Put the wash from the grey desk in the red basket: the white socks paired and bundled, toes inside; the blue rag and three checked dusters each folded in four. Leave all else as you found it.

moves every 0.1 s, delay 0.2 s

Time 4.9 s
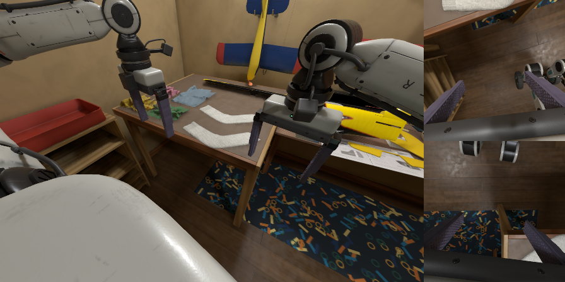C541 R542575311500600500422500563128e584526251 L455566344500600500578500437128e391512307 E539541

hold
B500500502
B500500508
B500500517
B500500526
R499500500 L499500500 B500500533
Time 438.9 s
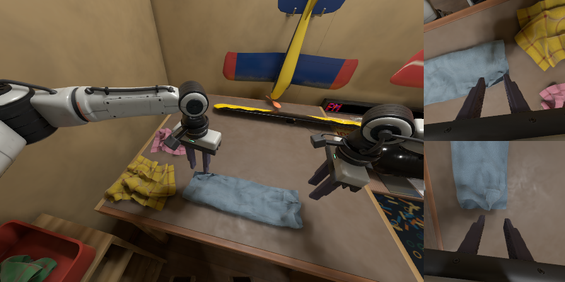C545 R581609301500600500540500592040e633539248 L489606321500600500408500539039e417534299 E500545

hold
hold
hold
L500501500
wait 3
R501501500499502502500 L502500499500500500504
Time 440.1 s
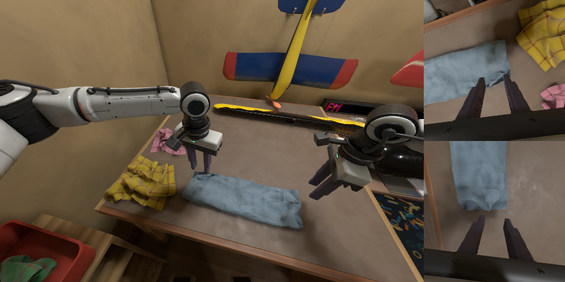C545 R581609301494600499545504589040e634539245 L490606320500600500408500539045e418534300 E500545

R503503500499511509500 L507500497500499500500
R504503500500511510500 L509499497500499500500
R504503500500512511497 L510499496500498500504e509497502
R504504500499513511500 L509499496e506495501
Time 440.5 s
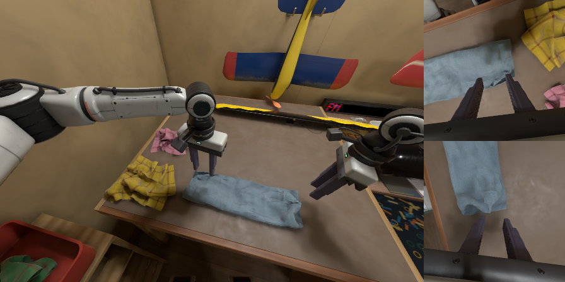C545 R583611301478597500559514579034e636539238 L495606318500600500407500537052e421534300 E500545

R504504500499514511500 L510499496500499500503
R504504501500515511500 L511499497500498500500
R504504501500515511497 L511499496
R504504500499514510500 L510499495500498499500
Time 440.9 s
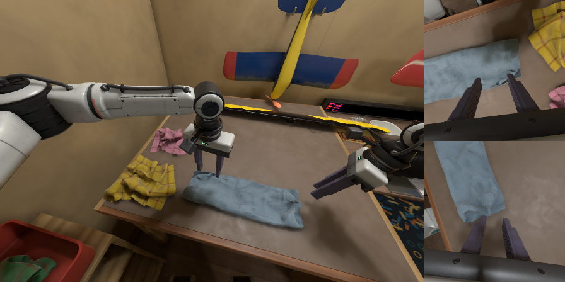C545 R585612302462592506572526564031e637538230 L499605317500600500406500535055e425533301 E500545

R503504500499514510500 L510499496500498499505
R502504501499514509500 L511500496500499500500
R503505501498514508500 L511500496500499500503
R503505501496513508500 L511500496500498500500
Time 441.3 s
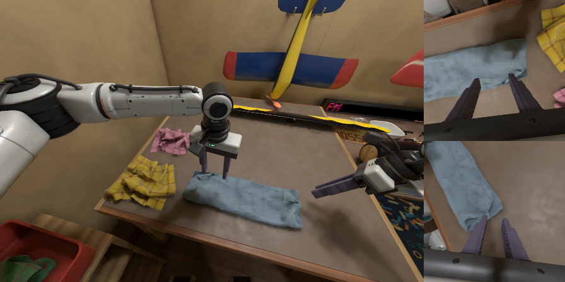C545 R586614302451586514580538547031e637537223 L504605315500600500405500533063e429533302 E500545

R502505500495513509497 L511500496500498500504
R501505500493512509500 L512501496500498500500
R501506501492512510500 L513502495500498500504
R501507501491511511500 L513503495
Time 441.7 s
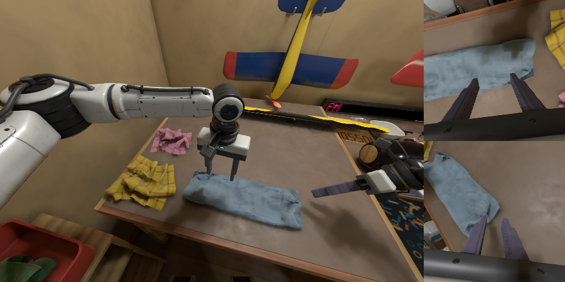C545 R587616302443581517581551529031e637537221 L508605313500600500405500530067e434533302 E500545

R502507501491510511500 L513503495500499500504
R502507502491510512500 L514503495500498500500
R501508501491509513500 L514503495500498500504
R501507501492507513500 L514504495500498500500
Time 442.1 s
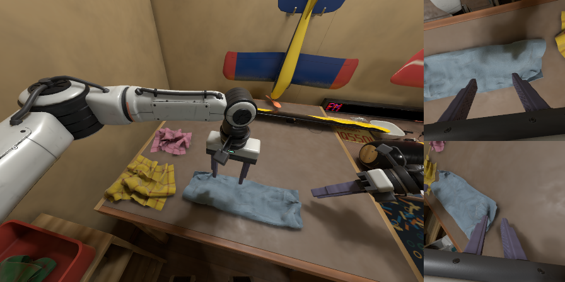C545 R588619303432572516573567508028e637538224 L514606311500600500404500527075e440534302 E500545

R501507501493507513497 L513504495500498500503
R501506501495506512500 L511503495500498499500
R500506500496505511496 L510503496500499499504
R500504501498504510500 L509502497500499500500e508496499
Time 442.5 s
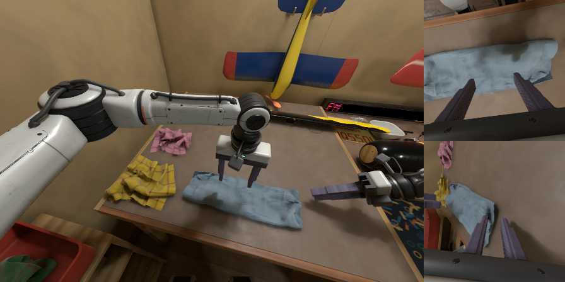C545 R588622303420557517557582492028e637541230 L520608308500600500403500524086e445535302 E500545

R501504501499503508500 L507502498e507496499
R501502500499502504500 L504500498e504501500
R500500500 Le500501499
Re501500498
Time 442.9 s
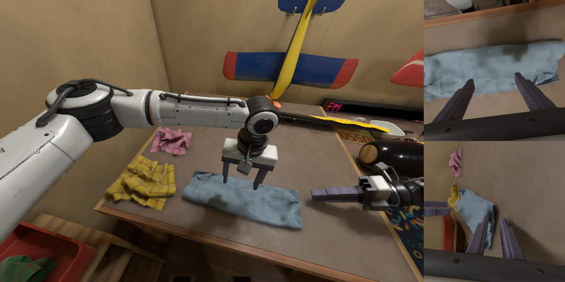C545 R589624303415549520548587488024e636544233 L523609307500600500403500523086e448536302 E500545

hold
hold
hold
hold
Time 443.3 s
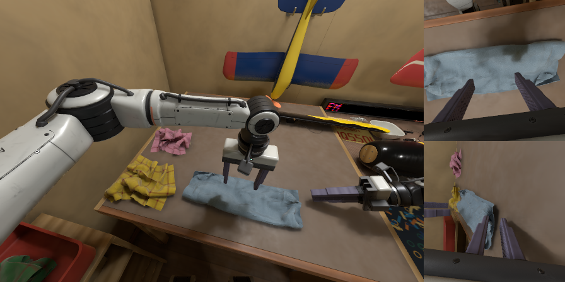C545 R589624303416550520548587488024e636543233 L523608307500600500403500524086e448534302 E500545

R502496499500498497500 L501506500500500500497
R504491498501496493503 L501512499
R506487497501495490500 L502516498
R507485496501493489504 L503518498
